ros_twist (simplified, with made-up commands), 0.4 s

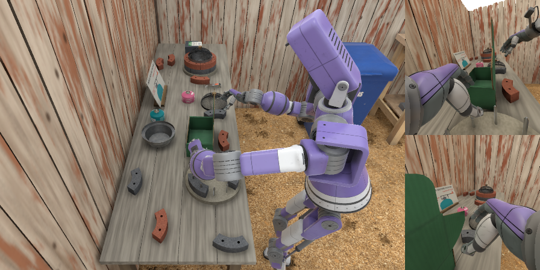R 514 -371 181, 61 11 -79, 45 -86 22, 69, tips 15 5 124, 21 89 125, 4 89 125, -12 89 122. L 519 -33 122, -9 -58 -81, -71 60 -36, 61, tips 15 -9 124, 21 -85 126, 4 -85 125, -12 -85 122. Base. Camera 196 895 1109, 25 -70 -67, -94 -34 1

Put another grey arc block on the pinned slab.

right_twist: {linear: {x: 0.096, y: -0.160, z: -0.154}, angular: {x: 0.00, y: 0.00, z: 0.00}}
right_gripper: {position: 0.069}
right_thumb: {thumb_x: 0.000, thumb_y: 0.000, thumb_z: 0.000}
right_index: {index_x: 0.000, index_y: 0.000, index_z: 0.000}
right_middle: {middle_x: 0.000, middle_y: 0.000, middle_z: 0.000}
right_ring: {ring_x: 0.000, ring_y: 0.000, ring_z: 0.000}
left_twist: {linear: {x: 0.000, y: 0.000, z: 0.000}, angular: {x: 0.00, y: 0.00, z: 0.00}}
left_gripper: {position: 0.062}
left_thumb: {thumb_x: 0.000, thumb_y: 0.000, thumb_z: 0.000}
left_index: {index_x: 0.000, index_y: 0.000, index_z: 0.000}
left_middle: {middle_x: 0.000, middle_y: 0.000, middle_z: 0.000}
left_ring: {ring_x: 0.000, ring_y: 0.000, ring_z: 0.000}
cmd_vel: {linear: {x: 0.000, y: 0.000}, angular: {z: 0.000}}
